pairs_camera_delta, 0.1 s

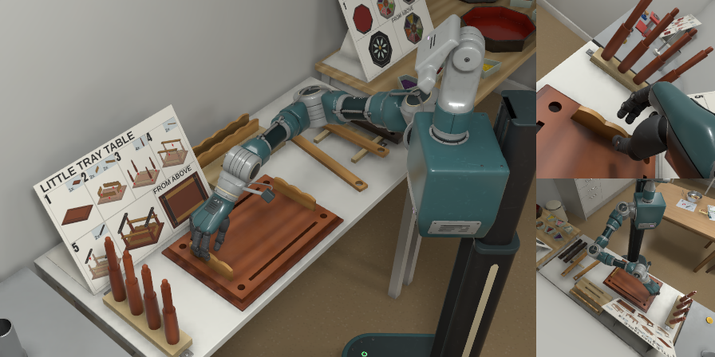R -137 172 1658, -10 81 57, -65 38 -66, 25, tips 15 27 125, 24 67 126, 6 66 125, -10 40 66, -21 39 60. Base. Camera 1308, 1 -75 -66

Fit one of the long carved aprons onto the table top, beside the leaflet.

position x=+4 y=-37 z=-1 rotation rx=-0.1 ry=+3.5 rz=+3.6 grip=-1 thumb thumb_x=+0 thumb_y=+0 thumb_z=+0 index index_x=+0 index_y=+0 index_z=+0 middle middle_x=+0 middle_y=+0 middle_z=+0 ring ring_x=+0 ring_y=+0 ring_z=+0 little little_x=+0 little_y=+0 little_z=+0 | base forward=+0 left=+0 turn_left=+0.0
